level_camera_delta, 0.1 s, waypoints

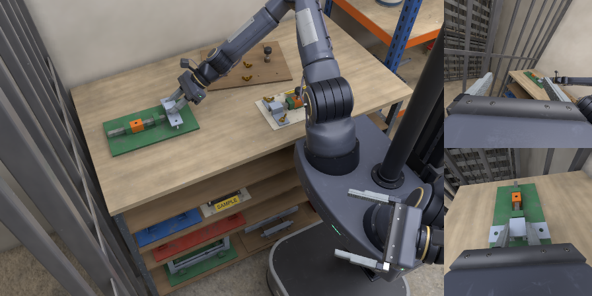R -211 938 961, -76 58 -31, -37 0 93, 32. L 210 692 376, -93 7 36, 33 -29 90, 110. Base. Camera 1003, -3 77 64, 100 4 0

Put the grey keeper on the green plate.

R501516501500500500468 L500500500500500500500 B500500501
